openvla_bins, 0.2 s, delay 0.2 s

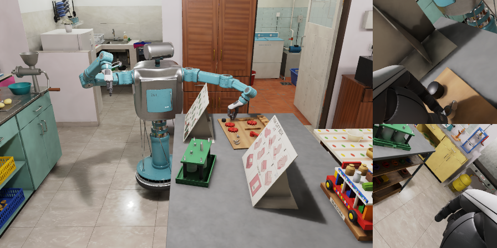R -473 -203 1860, 0 91 40, 18 40 -90, 55, tips 15 -1 125, 15 94 125, 6 44 74. L 326 -42 2092, 1 91 41, 100 -2 2, 0, tips 15 -41 124, 16 -55 126, 6 -44 72. Base. Camera 854, -1 -91 -41

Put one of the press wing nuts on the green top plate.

128 128 128 128 128 128 146 128 128 128 128 128 128 128 128 128 128 121 125 128 128 128 0 128 128 128 128 128 128 128 128 127 128 128 128
